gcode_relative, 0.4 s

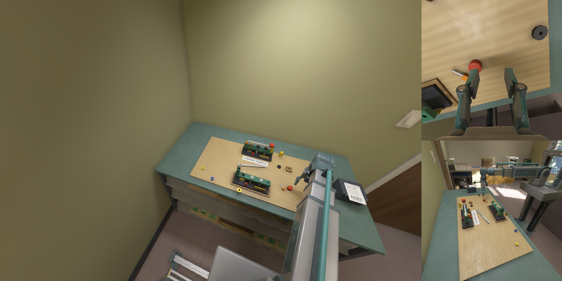R 621 -139 85, 1 0 -100, -30 -95 -1, 43. Base. Camera 32 201 844, 68 27 -69, 37 -93 0

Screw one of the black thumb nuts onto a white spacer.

G91 G1 X15.6 Y-69.4 Z-16.3 A0.3 B0.1 C22.1 S42.8
